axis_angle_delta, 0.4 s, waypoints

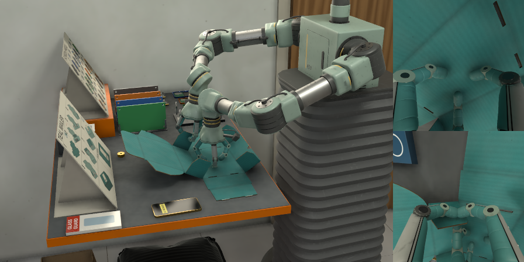R 534 -137 47, 19 1 -98, -87 47 -16, 1, tips 0 -8 131, 5 1 131, -11 3 132. L 484 -12 3, 0 0 -100, 17 99 0, 47, tips 0 31 133, 30 -12 133, -27 -17 133. Base. Camera 993 1624 887, -24 -88 -40, -96 28 -3

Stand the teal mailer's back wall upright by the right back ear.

right position: -2.7 -0.1 -3.8; rotation: -0.40 0.92 0.03 1.2; gripper: 0.3; thumb: 0.0 1.3 -0.9; index: -1.6 -0.8 -1.6; middle: 2.1 -0.8 -1.7
left position: 0.1 0.1 -1.2; rotation: 0.50 0.43 -0.75 0.5; gripper: 5.8; thumb: 0.0 0.2 0.3; index: 0.4 -0.7 0.6; middle: -0.6 0.0 0.4
base: 0.0 0.0 0.0
